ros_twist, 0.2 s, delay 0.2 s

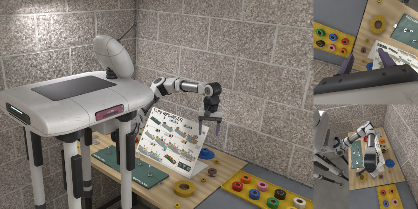R 525 -305 316, 0 -1 -100, -58 81 -1, 72. Base. Camera -683 -1043 996, 69 62 -36, 68 -73 3

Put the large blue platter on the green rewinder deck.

twist: {linear: {x: 0.128, y: 0.191, z: 0.006}, angular: {x: 0.01, y: 0.00, z: 0.63}}
gripper: {position: 0.072}
cmd_vel: {linear: {x: 0.000, y: 0.000}, angular: {z: 0.00}}
